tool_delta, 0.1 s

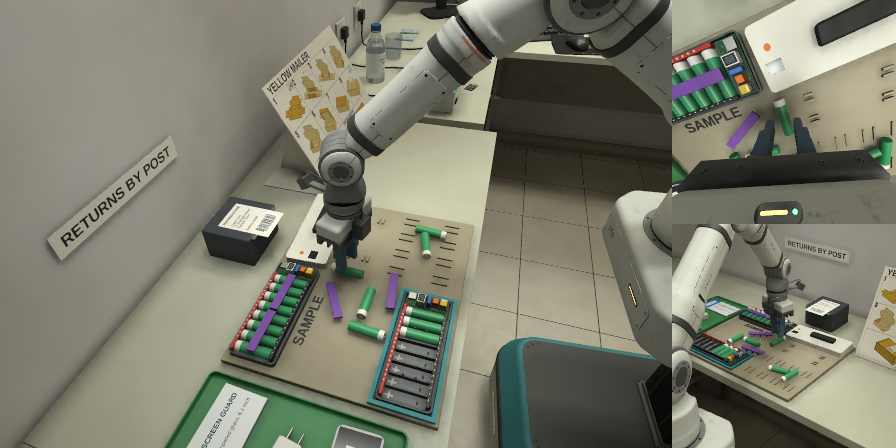R -8 599 576, 0 100 0, 56 0 83, 26. Base. Camera 1408, -3 66 75, 100 5 0

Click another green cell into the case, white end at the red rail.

R500500515500500479500
